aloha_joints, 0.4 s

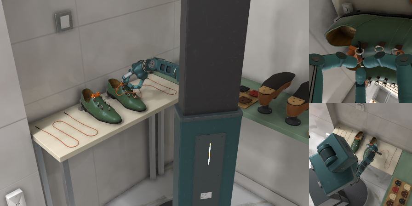R joints -24 -5 87 22 -15 -159, 442 254 104, 25 65 -72, -96 6 -28, 13, tips 0 -15 136, 13 7 136, -13 8 136. Torso joints 829. Base. Camera -1230 386 934, 86 -14 -49, -17 -99 -1
[-0.422, -0.085, 1.519, 0.376, -0.261, -2.783, 0.09, 0.000, -0.015, 0.136, 0.013, 0.007, 0.136, -0.013, 0.008, 0.136, 0.829, 0.000, 0.000, 0.000]

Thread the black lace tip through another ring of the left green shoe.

[-0.379, -0.132, 1.634, 0.415, -0.341, -2.828, 0.09, 0.000, -0.015, 0.136, 0.013, 0.007, 0.136, -0.013, 0.007, 0.136, 0.829, 0.000, 0.000, 0.000]
